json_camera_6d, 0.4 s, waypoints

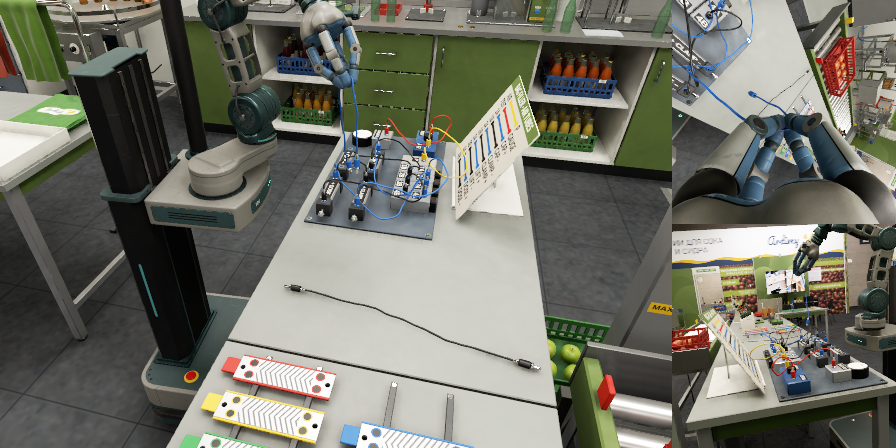R 20 -311 995, 39 92 2, -25 12 -96, 1, tips 0 -9 161, 11 0 161, 0 11 160, -11 0 160. Base. Camera 1584, -1 -81 -59
{"arm": {"position": [0.020, -0.311, 0.995], "rotation": [0.885, -0.374, -0.277, -0.248, 0.124, -0.961], "gripper": 0.001, "thumb": [0.000, -0.009, 0.161], "index": [0.011, 0.000, 0.161], "middle": [0.000, 0.011, 0.160], "ring": [-0.011, 0.000, 0.160]}, "base": [0.000, 0.000, 0.000]}

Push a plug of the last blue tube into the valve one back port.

{"arm": {"position": [0.020, -0.311, 0.995], "rotation": [0.885, -0.374, -0.277, -0.248, 0.124, -0.961], "gripper": 0.000, "thumb": [0.000, 0.003, 0.155], "index": [-0.003, 0.000, 0.154], "middle": [0.000, -0.002, 0.153], "ring": [0.001, 0.000, 0.154]}, "base": [0.000, 0.000, 0.000]}
